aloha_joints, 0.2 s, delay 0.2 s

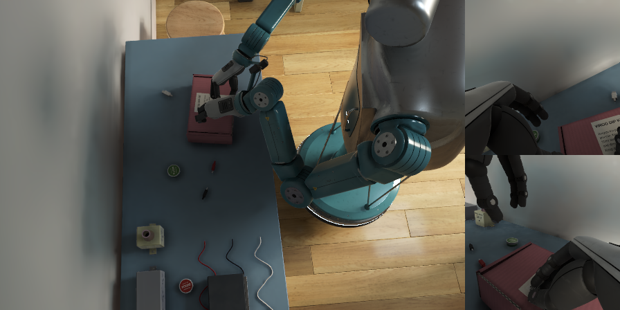R joints 60 37 -71 105 40 -37 63, 525 -8 86, -9 57 -81, 95 30 11, 3, tips 15 38 124, 21 56 125, 4 56 125. L joints 45 9 -39 121 -6 -105 61, 546 80 180, 21 -18 -96, -93 -35 -13, 50, tips 15 -14 124, 21 -79 125, 4 -79 125. Torso joints 183. Base. Camera 434 581 1221, 4 -34 -94, -99 -10 -1
[0.792, 0.157, -0.682, 2.104, -0.102, -1.838, 1.068, 0.52, 0.015, -0.014, 0.124, 0.021, -0.079, 0.125, 0.004, -0.079, 0.125, 1.052, 0.642, -1.243, 1.838, 0.693, -0.641, 1.104, 0.04, 0.015, 0.038, 0.124, 0.021, 0.056, 0.125, 0.004, 0.056, 0.125, 0.183, 0.000, 0.000, 0.000]

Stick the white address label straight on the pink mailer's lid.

[0.792, 0.157, -0.683, 2.104, -0.103, -1.838, 1.068, 0.58, 0.016, -0.009, 0.124, 0.021, -0.084, 0.125, 0.004, -0.084, 0.125, 1.061, 0.648, -1.240, 1.849, 0.706, -0.653, 1.102, 0.11, 0.015, 0.032, 0.124, 0.021, 0.062, 0.125, 0.004, 0.063, 0.125, 0.183, 0.000, 0.000, 0.000]
